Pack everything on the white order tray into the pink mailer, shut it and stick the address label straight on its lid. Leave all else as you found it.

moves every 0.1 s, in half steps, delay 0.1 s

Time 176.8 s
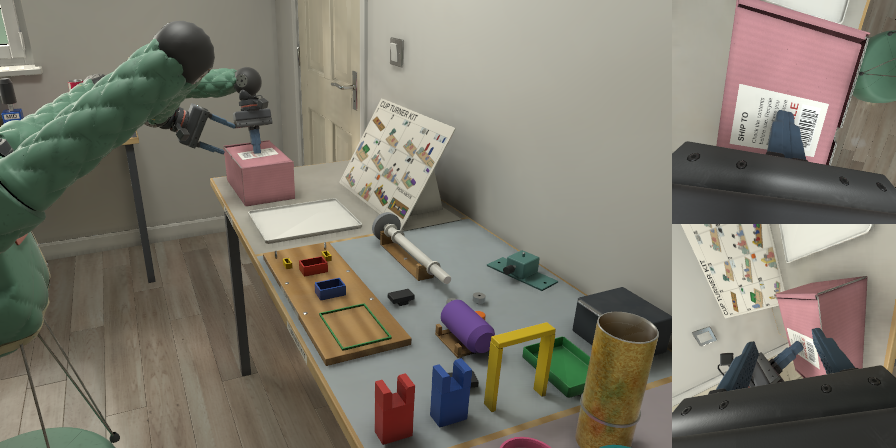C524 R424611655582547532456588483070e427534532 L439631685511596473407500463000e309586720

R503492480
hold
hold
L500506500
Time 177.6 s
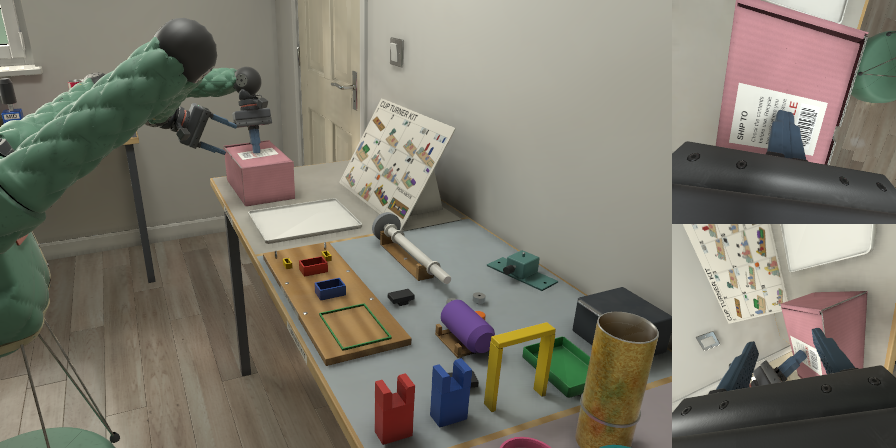C524 R426610650582547531456588483070e429533527 L438630685510596473407499463000e308585720

L456508481
L484522492
L501518498
hold
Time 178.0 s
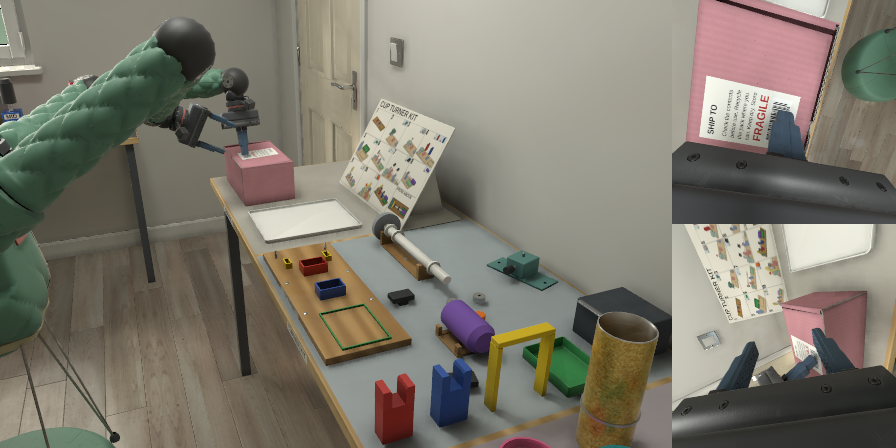C524 R425609650583547532456588483070e429533527 L430631682511596474407501463000e301587721

hold
hold
hold
L502478501
L502450507500500500540
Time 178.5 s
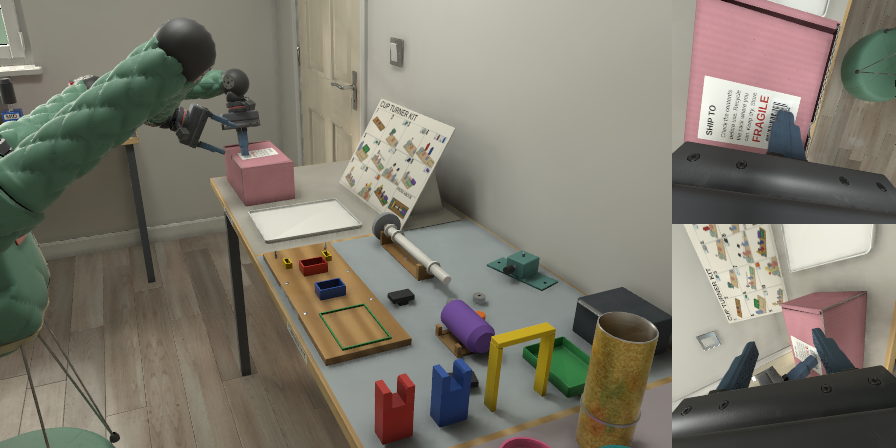C524 R425609650583547532456588483070e429533527 L430631682511596473407500463000e301587721

L501428526500500500540e506480496
L499426547500500500540e506480496
L499432564501500498540e503484497
L500448566500500500534
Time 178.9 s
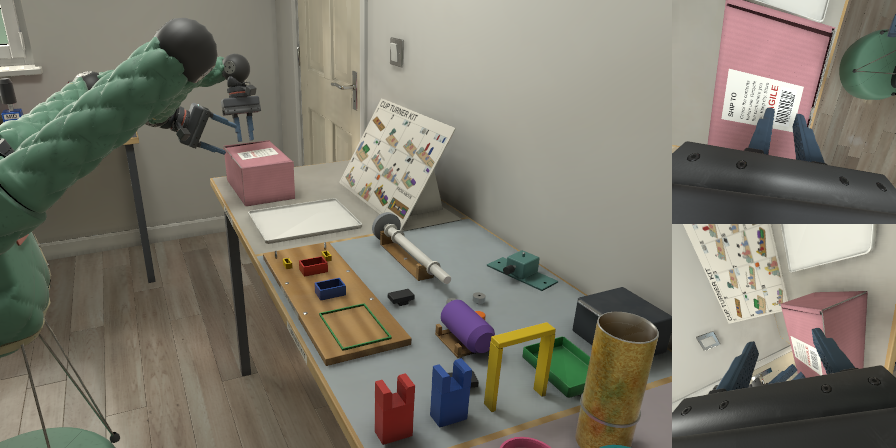C524 R425609650583547532456588483070e429533527 L431619688510596473407500463036e301584721

L501460554
L501472537
L500484517
hold
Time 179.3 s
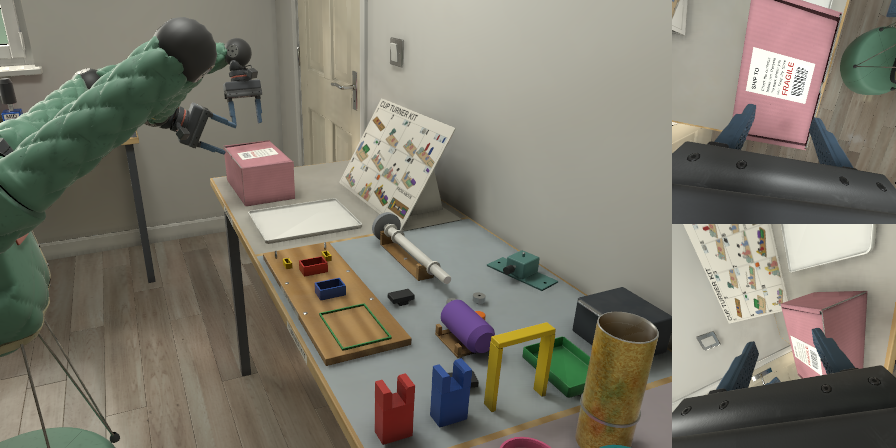C524 R425609650583547531456588483070e429533527 L431610700510596473407500463070e301582720

hold
hold
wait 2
L500496496
L500496494
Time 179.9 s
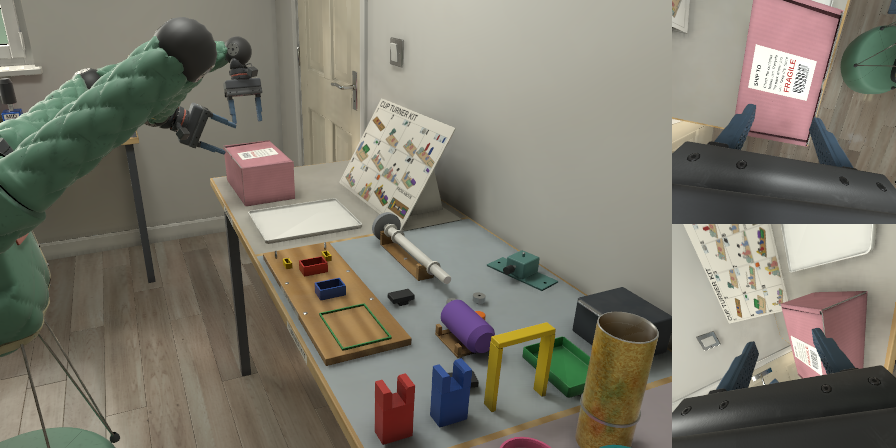C524 R425609650583547531456588483070e429533527 L431610701510596473407500463070e301582720

hold
hold
L497496497
hold
hold
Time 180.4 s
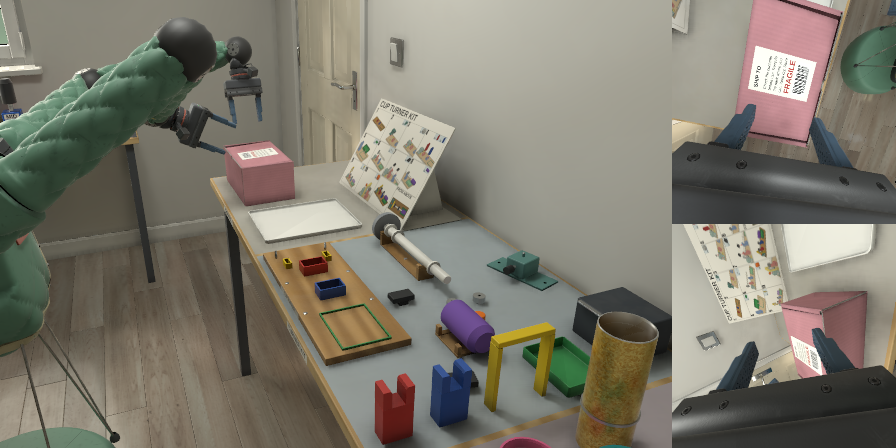C524 R425609650583547532456588483070e429533527 L431610700510596473407500463070e301582720

hold
hold
hold
hold
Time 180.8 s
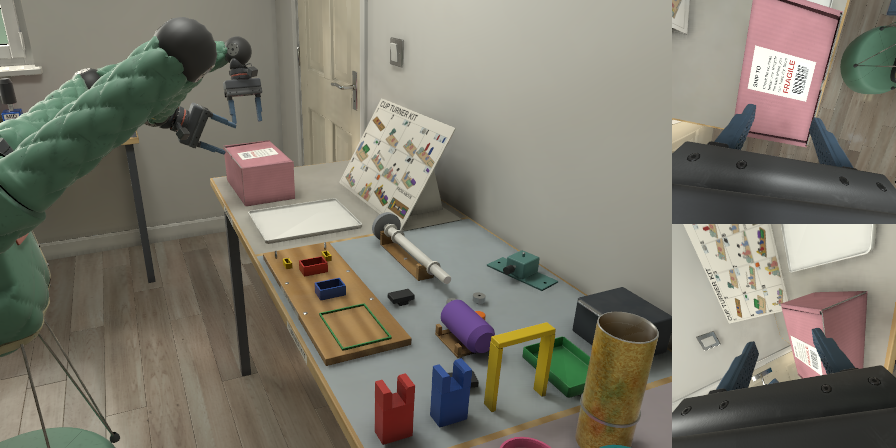C524 R425609650583547532456588483070e429533527 L431610700510596473407500463070e301582720

hold
hold
hold
hold
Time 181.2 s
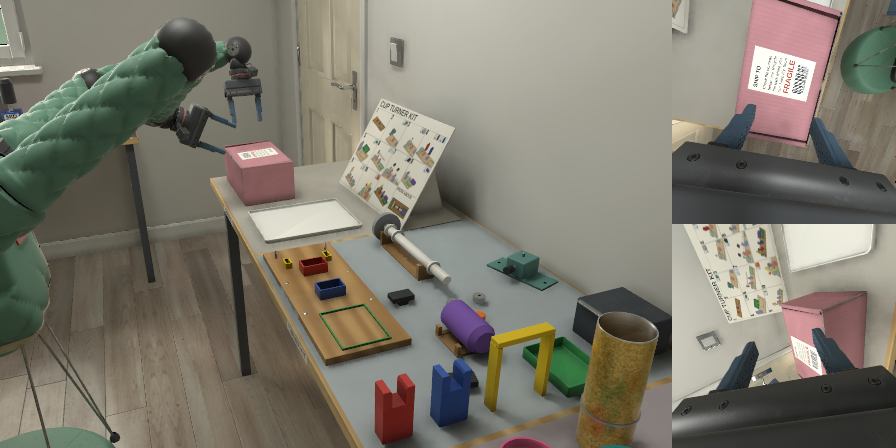C524 R425609650583547531456588483070e429533527 L431610700510596473407500463070e301582720

done
